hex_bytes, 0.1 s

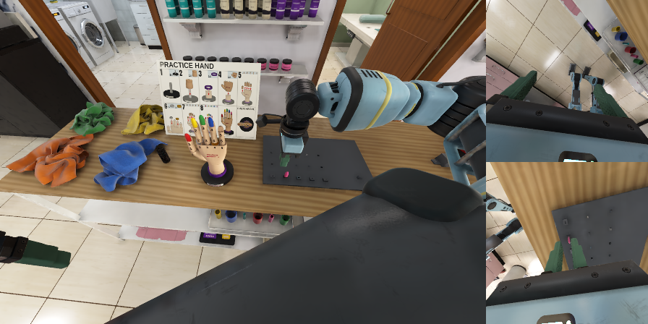R 131 403 335, 0 100 0, 8 0 100, 18. L -329 281 14, 0 100 0, 91 0 41, 110. Base. Head -24 51. Camera 1313, 0 78 63, 100 0 0

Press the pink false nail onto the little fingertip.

7A27FA890800800800D6E800800800800800800000800800800800800
